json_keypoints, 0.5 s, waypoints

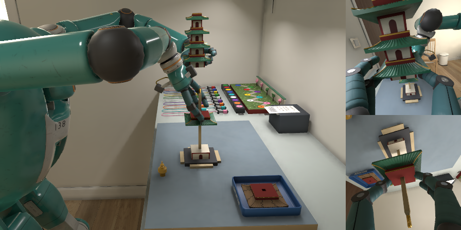R 548 -16 176, 49 0 -87, 18 98 11, 54, tips 0 -34 146, 12 30 148, -12 43 147. L 548 125 293, -1 -100 -4, -98 1 -21, 56, tips 0 29 145, 12 -58 147, -12 -29 148. Base. Camera 459 -795 464, 1 93 -36, 100 -2 -3
{"right": {"points": [488.6, -16.8, 280.0, 541.3, -52.1, 171.7, 554.5, 19.7, 179.6], "thumb": [0.0, -34.1, 146.1], "index": [11.5, 30.5, 147.9], "middle": [-11.5, 42.5, 146.6]}, "left": {"points": [548.8, 244.6, 297.1, 511.0, 125.2, 284.8, 585.0, 124.1, 301.0], "thumb": [0.0, 29.5, 145.5], "index": [11.5, -57.9, 147.0], "middle": [-11.5, -28.8, 147.9]}, "base": [0.0, 0.0, 0.000]}

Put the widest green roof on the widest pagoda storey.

{"right": {"points": [487.5, -17.0, 195.1, 542.4, -45.6, 88.2, 552.9, 12.0, 94.3], "thumb": [0.0, -20.3, 143.2], "index": [11.5, 8.5, 141.9], "middle": [-11.5, 42.4, 146.6]}, "left": {"points": [548.8, 244.6, 297.9, 518.3, 125.1, 286.9, 577.4, 124.2, 299.6], "thumb": [0.0, 15.7, 142.2], "index": [11.5, -58.7, 146.5], "middle": [-11.5, -7.0, 141.9]}, "base": [0.0, -0.2, 0.000]}
